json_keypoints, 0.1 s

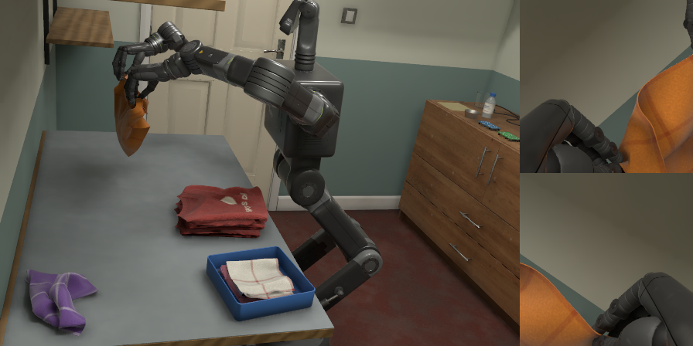R 561 -109 318, 34 36 -87, 86 25 44, 0, tips 15 42 125, 23 51 126, 3 49 126, -12 47 121, -28 49 109. L 525 84 311, 30 -17 -94, -91 23 -34, 0, tips 16 -41 125, 24 -51 126, 4 -51 126, -13 -47 122, -28 -49 109. Base. Camera 586 1617 784, -26 -88 -40, -96 23 13
{"right": {"points": [519.7, -152.2, 422.3, 552.2, -111.9, 313.5, 569.4, -106.9, 322.3], "thumb": [14.6, 41.6, 125.0], "index": [22.6, 51.2, 125.8], "middle": [3.3, 48.9, 125.6], "ring": [-12.3, 46.8, 121.1], "little": [-27.6, 49.1, 109.2]}, "left": {"points": [488.5, 104.8, 423.5, 515.5, 86.3, 307.7, 533.8, 81.7, 314.4], "thumb": [15.7, -41.1, 124.5], "index": [23.7, -51.0, 125.9], "middle": [4.2, -51.0, 126.2], "ring": [-12.7, -47.5, 121.8], "little": [-27.6, -48.8, 109.4]}, "base": [0.0, 0.0, 0.000]}

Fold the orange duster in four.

{"right": {"points": [520.0, -152.8, 422.9, 552.4, -112.3, 314.3, 569.8, -107.3, 323.2], "thumb": [17.6, 64.4, 115.6], "index": [19.9, 37.9, 120.1], "middle": [4.4, 41.7, 121.9], "ring": [-12.3, 47.2, 121.1], "little": [-27.5, 49.9, 109.2]}, "left": {"points": [488.2, 104.5, 423.5, 515.6, 86.3, 307.6, 533.8, 81.6, 314.4], "thumb": [17.4, -63.4, 115.0], "index": [20.2, -38.4, 120.7], "middle": [4.8, -42.5, 121.8], "ring": [-12.7, -47.3, 121.8], "little": [-27.5, -48.7, 109.4]}}
